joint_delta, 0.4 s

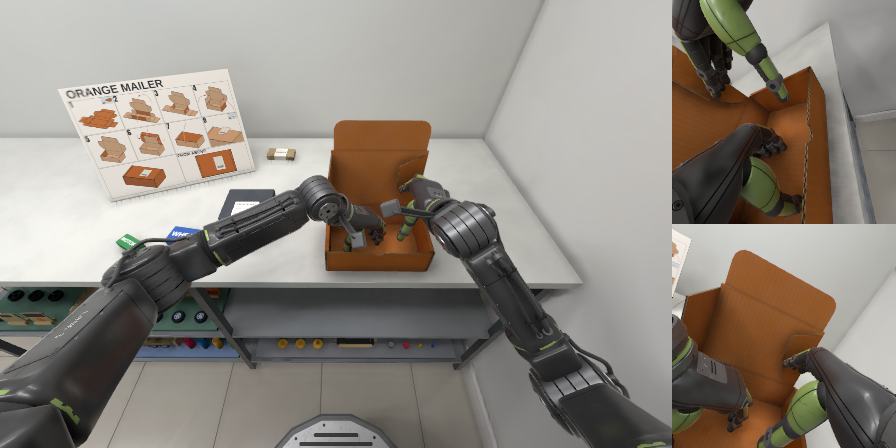R joints 28 26 -28 123 6 -82 50, 530 -149 919, 40 17 -90, 91 -17 37, 96, tips 15 -13 123, 22 102 126, 4 108 124, -13 108 121, -28 105 101. L joints 61 14 -70 84 57 -61 4, 512 -66 817, 2 0 -100, -52 85 -1, 67, tips 14 -5 124, 21 -86 125, 4 -89 125, -13 -90 121, -27 -91 109. Torso joints 368. Base. Head 0 47. Camera 101 0 1337, 68 0 -73, 0 -100 0

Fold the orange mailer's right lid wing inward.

R505570556586683386430500t500500499i500510495m500500500r500500500l500500500 L490503496497496510497485t501496500i500499500m500502500r500500500l500500500 B500500500
